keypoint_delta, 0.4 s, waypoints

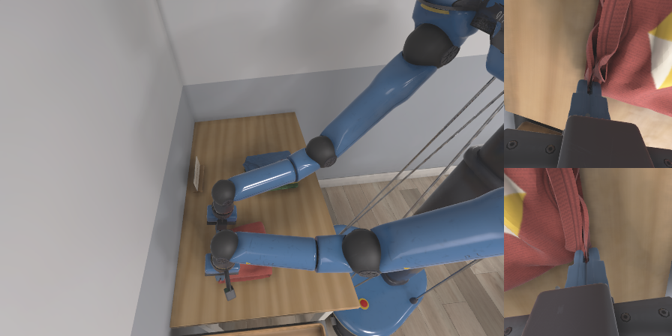R -165 775 385, -22 98 -2, -97 -22 -9, 5. L -151 775 227, -22 97 -2, 97 22 10, 4. Base. Camera 815, -5 76 65, 100 6 0

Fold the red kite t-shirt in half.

R499504500517505501483497498 L499504501517504499482496496 B500500500
